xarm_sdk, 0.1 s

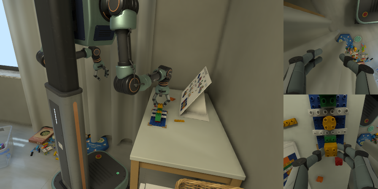R 397 -260 68, 11 7 -99, -50 86 1, 25, tips 0 -21 145, 12 21 146, -12 21 146. L 332 278 135, 34 9 -94, -94 13 -33, 43, tips 0 31 145, 12 -30 147, -12 -30 147. Base. Camera -461 -802 569, 71 58 -40, 66 -75 6
right.set_servo_cartesian([396.5, -260.3, 67.6, 179.4, 7.4, -149.9])
right.set_gripper_position(171)
right.move_thumb(0.0, -21.0, 145.0)
right.move_index(11.5, 21.4, 146.2)
right.move_middle(-11.5, 21.5, 146.4)
left.set_servo_cartesian([332.3, 277.8, 134.6, -160.6, 7.3, -95.2])
left.set_gripper_position(293)
left.move_thumb(0.0, 31.0, 145.3)
left.move_index(11.5, -29.5, 146.5)
left.move_middle(-11.5, -29.6, 146.5)
base.move(0.0, 0.0, 0.0)

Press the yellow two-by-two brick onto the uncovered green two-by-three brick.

right.set_servo_cartesian([394.5, -260.7, 56.5, 179.2, 7.4, -149.9])
right.set_gripper_position(70)
right.move_thumb(0.0, 4.5, 133.8)
right.move_index(11.5, 1.4, 138.7)
right.move_middle(-11.5, 0.6, 138.5)
left.set_servo_cartesian([332.7, 277.7, 134.6, -160.7, 7.3, -95.2])
left.move_thumb(0.0, 30.6, 145.2)
left.move_index(11.5, -29.5, 146.4)
left.move_middle(-11.5, -29.6, 146.4)
base.move(0.1, 0.0, 0.0)
